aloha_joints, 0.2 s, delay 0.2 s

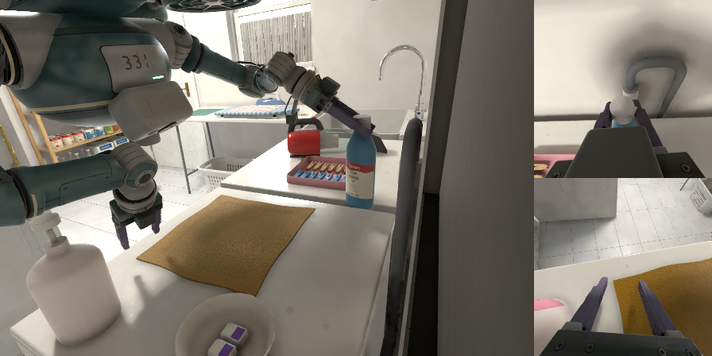R joints 48 39 -94 122 -101 73 -83, 82 -67 911, -51 21 -83, 30 95 6, 56. L joints 40 52 -46 115 21 -68 56, 485 237 1076, 82 4 -58, 5 -100 0, 35. Torso joints 663. Camera 600 -380 1238, -47 79 -39, 87 48 -10
[0.696, 0.909, -0.799, 2.013, 0.360, -1.193, 0.977, 0.44, 0.840, 0.684, -1.643, 2.129, -1.763, 1.277, -1.457, 0.70, 0.663]

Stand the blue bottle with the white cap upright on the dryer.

[0.667, 1.045, -0.716, 1.843, 0.403, -1.094, 1.016, 0.37, 0.842, 0.683, -1.642, 2.130, -1.762, 1.279, -1.455, 0.70, 0.662]
